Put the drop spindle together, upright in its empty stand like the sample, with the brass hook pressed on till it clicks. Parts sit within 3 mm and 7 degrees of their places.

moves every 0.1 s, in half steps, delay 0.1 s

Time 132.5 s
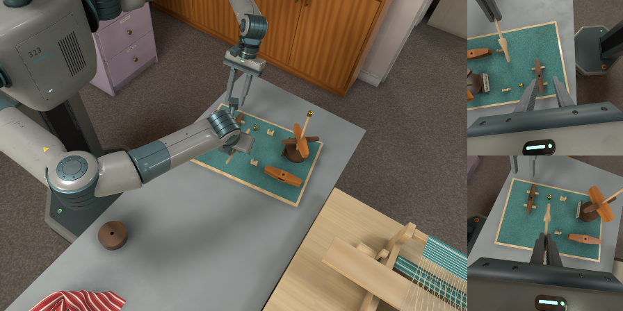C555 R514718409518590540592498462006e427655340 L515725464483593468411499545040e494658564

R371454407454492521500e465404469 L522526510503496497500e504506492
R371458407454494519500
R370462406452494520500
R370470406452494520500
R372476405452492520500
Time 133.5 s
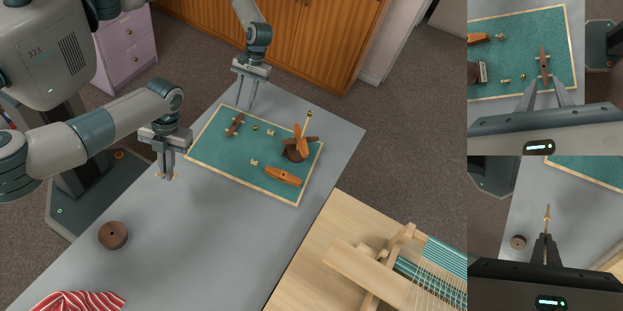C555 R466706374495598480596499471006e410623328 L521731466485594469409500542040e495659564

R373504407451494516500
R373506407451494516500e484480495
R378506409452494514500e489486497
R387506417456494512500e494490500
R409504435463496510500e501482508
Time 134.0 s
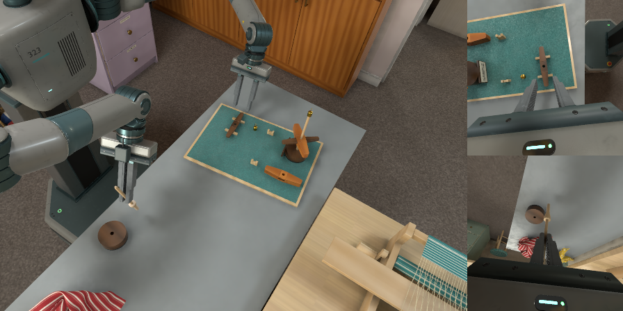C555 R439708354487583445597499476006e405617326 L521731466486594469409500542040e495659564

R434502452473496509500e506472519
R462500473e506474519
hold
hold
hold
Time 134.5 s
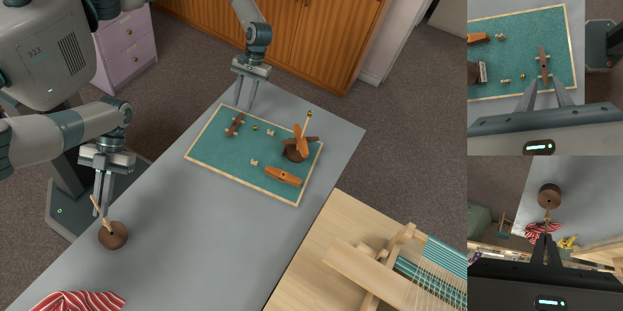C555 R426708345485571431598500479006e405613328 L521731466486594469409500542040e495659564

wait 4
R498500501
hold
hold
R497504499499500498500
R496508499
R496514499
